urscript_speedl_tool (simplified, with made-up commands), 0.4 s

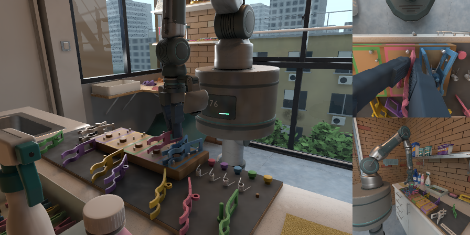R -8 261 702, 1 100 -1, 57 -2 -82, 4. Base. Camera 347, -1 28 96, 100 3 0

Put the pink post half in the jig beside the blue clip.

speedl(in_tool([0.001, 0.000, 0.004, 0.00, 0.00, 0.00]), a=5)
rq_move(255)
set_base([0.000, 0.000, 0.000])
